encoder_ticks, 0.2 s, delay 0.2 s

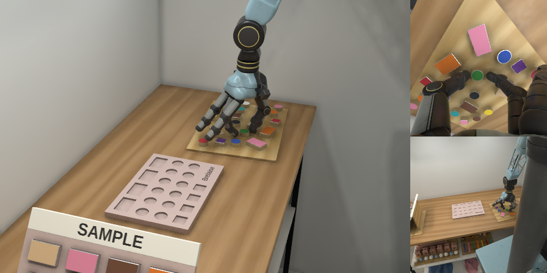R joints 31 41 11 119 -20 22 -35, 575 -213 31, 0 0 -100, 87 50 0, 34, tips 0 -30 176, 30 123 159, 0 27 178, -30 123 159. Torso joints 533. Camera 583 1146 694, 7 -89 -46, -100 -9 3
2402,2514,2168,3404,1825,2293,1651,34,0,-30,176,30,123,159,0,27,178,-30,123,159,533

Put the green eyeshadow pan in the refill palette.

2402,2516,2167,3404,1825,2292,1652,21,0,-23,176,30,125,157,0,21,178,-30,125,157,533
